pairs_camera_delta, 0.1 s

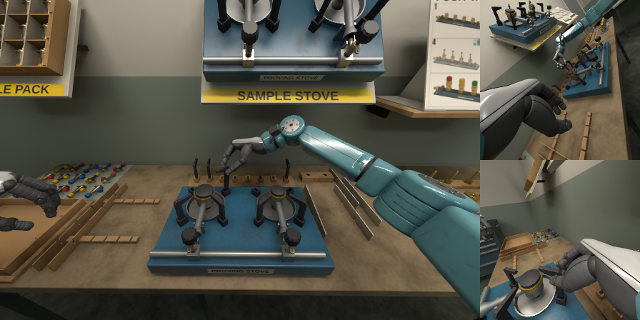R -41 28 483, -57 82 -7, -69 -43 58, 4, tips 15 36 124, 21 55 125, 4 56 125. L -385 108 303, 20 72 66, -72 57 -40, 22, tips 15 -28 124, 21 -65 125, 5 -65 125. Base. Head 0 33. Camera 437, 0 -84 -54

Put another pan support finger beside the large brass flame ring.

R: position x=-2 y=+1 z=+1 rotation rx=+0.0 ry=+0.5 rz=-0.8 grip=-4 thumb thumb_x=+1 thumb_y=+9 thumb_z=-3 index index_x=+0 index_y=-6 index_z=-2 middle middle_x=+0 middle_y=-3 middle_z=-1 | L: position x=+0 y=+0 z=+0 grip=+1 thumb thumb_x=+0 thumb_y=+0 thumb_z=+0 index index_x=+0 index_y=+0 index_z=+0 middle middle_x=+0 middle_y=+0 middle_z=+0 | base forward=+0 left=+0 turn_left=+0.0 | head pan=-0.1 tilt=+0.1
